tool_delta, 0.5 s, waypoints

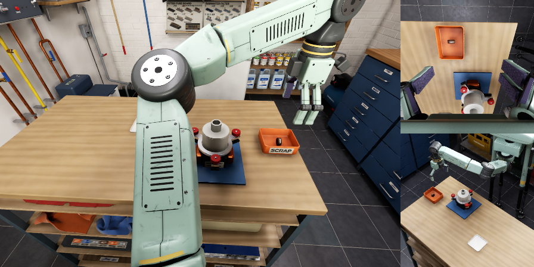R 258 276 428, 0 100 1, -5 1 -100, 120. Base. Camera 474, 0 65 76, 100 0 0

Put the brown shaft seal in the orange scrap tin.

done
